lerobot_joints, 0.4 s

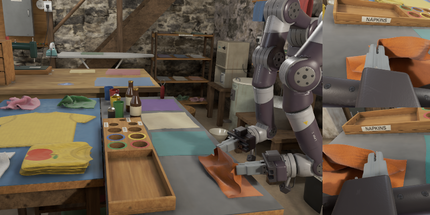R joints -17 64 91 40 -1 -95 -1, 405 -79 64, 94 30 -17, 31 -95 1, 2. L joints -20 76 61 71 1 -107 1, 404 69 64, 93 -32 -18, -32 -95 1, 2. Torso joints 839. Base. Camera 822 812 486, -21 -94 -28, -98 21 3
{"right_j1.pos": -17.4, "right_j2.pos": 64.0, "right_j3.pos": 91.3, "right_j4.pos": 39.6, "right_j5.pos": -0.5, "right_j6.pos": -95.4, "right_j7.pos": -0.5, "right_grip.pos": 2, "left_j1.pos": -19.7, "left_j2.pos": 76.0, "left_j3.pos": 60.7, "left_j4.pos": 70.6, "left_j5.pos": 0.7, "left_j6.pos": -107.2, "left_j7.pos": 0.8, "left_grip.pos": 2, "t1.pos": 838.6, "forward.pos": 0.0, "left.pos": 0.0, "turn_left.pos": 0.0}

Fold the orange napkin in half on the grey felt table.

{"right_j1.pos": -18.2, "right_j2.pos": 74.2, "right_j3.pos": 88.1, "right_j4.pos": 34.4, "right_j5.pos": -0.6, "right_j6.pos": -99.9, "right_j7.pos": -0.7, "right_grip.pos": 1, "left_j1.pos": -20.7, "left_j2.pos": 82.4, "left_j3.pos": 63.5, "left_j4.pos": 61.1, "left_j5.pos": 1.1, "left_j6.pos": -109.7, "left_j7.pos": 0.7, "left_grip.pos": 4, "t1.pos": 837.0, "forward.pos": 0.2, "left.pos": 0.0, "turn_left.pos": 0.0}
